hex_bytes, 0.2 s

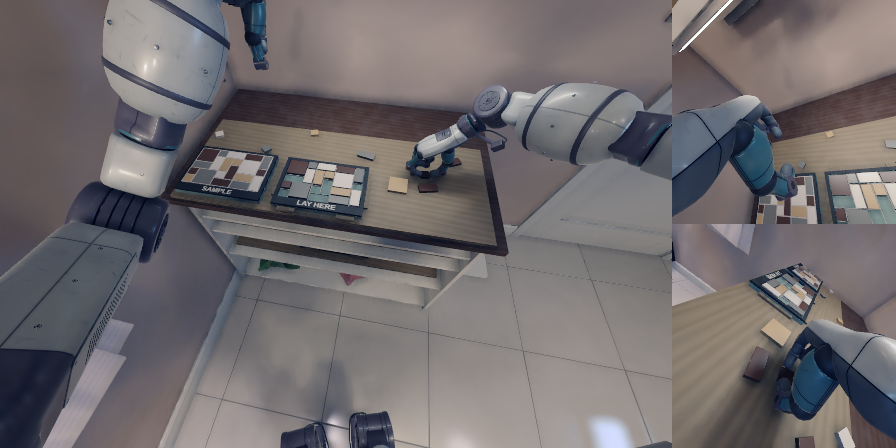R 277 598 578, 0 100 -1, -100 0 8, 9, tips 24 36 133, 26 77 135, 9 53 89. L -161 279 620, 0 100 0, 16 0 -99, 33, tips 23 -22 138, 24 -95 140, 9 -54 93. Base. Camera 615, 0 84 55, 100 0 0

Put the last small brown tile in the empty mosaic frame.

8018007CD800800800FFF8008117F68067E27FF8008047D6800800800800800800B95800800800800800800800800800800800800
